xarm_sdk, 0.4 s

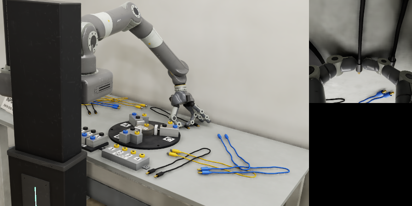R 657 -213 5, -17 -27 -95, 80 -60 3, 7, tips 0 -18 157, 30 125 157, 0 13 159, -30 121 160. Base. Camera -954 -729 636, 88 37 -30, 41 -91 6
arm.set_servo_cartesian([657.4, -212.8, 5.1, 177.9, 18.5, 52.3])
arm.set_gripper_position(42)
arm.move_thumb(0.0, -18.2, 157.2)
arm.move_index(30.3, 124.5, 157.2)
arm.move_middle(0.0, 12.5, 159.5)
arm.move_ring(-30.3, 120.5, 160.0)
base.move(0.0, 0.0, 0.0)

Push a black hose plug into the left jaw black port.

arm.set_servo_cartesian([656.5, -212.4, 6.8, 178.3, 18.7, 52.4])
arm.set_gripper_position(0)
arm.move_thumb(0.0, -15.4, 156.5)
arm.move_index(30.3, 120.5, 161.2)
arm.move_middle(0.0, 8.1, 158.1)
arm.move_ring(-30.3, 117.3, 162.9)
base.move(0.1, 0.0, 0.0)
